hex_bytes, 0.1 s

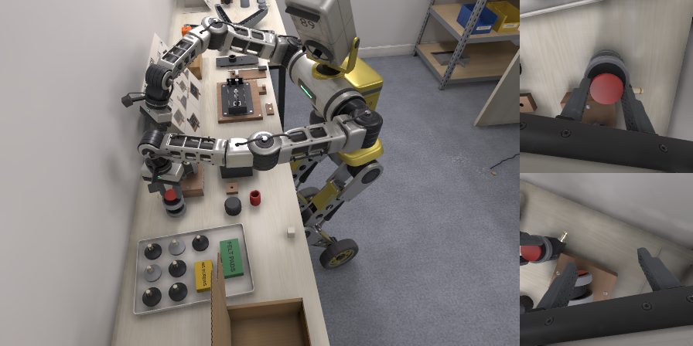R -360 720 768, -29 93 -24, -65 -1 76, 80. L -295 803 616, 0 100 0, -98 0 22, 42. Base. Camera 893, -2 76 65, 100 3 0

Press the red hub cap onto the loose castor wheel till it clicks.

8008008008008008004558147FA8287FA80D7F2B44800800800
